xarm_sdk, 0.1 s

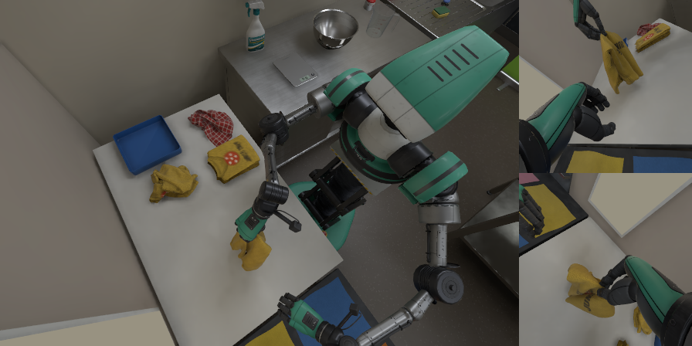R 579 22 1081, -14 -3 -99, 97 18 -15, 0, tips 16 37 125, 20 52 126, 8 50 126, -12 47 122, -28 49 109. L 585 266 970, 12 -32 -94, -33 88 -34, 33, tips 15 -23 124, 21 -71 125, 4 -71 125, -12 -72 122, -27 -73 109. Base. Camera 700 159 1916, -28 -34 -90, -83 55 5
right.set_servo_cartesian([579.4, 22.3, 1081.4, -171.6, 0.0, 100.4])
right.set_gripper_position(0)
right.move_thumb(16.5, 37.1, 125.3)
right.move_index(20.4, 51.9, 126.1)
right.move_middle(8.3, 50.4, 125.7)
right.move_ring(-12.3, 47.0, 121.6)
right.move_little(-27.5, 48.9, 109.3)
left.set_servo_cartesian([585.3, 266.3, 969.8, -160.0, -0.3, -159.4])
left.set_gripper_position(291)
left.move_thumb(14.7, -22.8, 124.1)
left.move_index(20.7, -70.7, 125.2)
left.move_middle(4.2, -70.7, 125.5)
left.move_ring(-12.3, -71.5, 121.7)
left.move_little(-27.3, -73.4, 109.4)
base.move(0.0, 0.0, 0.0)

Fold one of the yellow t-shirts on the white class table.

right.set_servo_cartesian([574.0, 21.8, 1085.1, -172.0, 0.0, 100.4])
right.move_thumb(19.1, 73.7, 107.3)
right.move_index(19.3, 31.8, 117.0)
right.move_middle(4.9, 40.1, 120.8)
right.move_ring(-12.5, 47.2, 121.2)
right.move_little(-27.4, 49.1, 109.2)
left.set_servo_cartesian([580.6, 265.8, 973.1, -159.9, 0.1, -159.4])
left.set_gripper_position(293)
left.move_thumb(14.8, -22.6, 124.1)
left.move_index(20.6, -70.8, 125.1)
left.move_middle(4.2, -70.8, 125.4)
left.move_ring(-12.3, -71.6, 121.7)
left.move_little(-27.3, -73.6, 109.4)
base.move(-34.4, -3.7, 0.1)
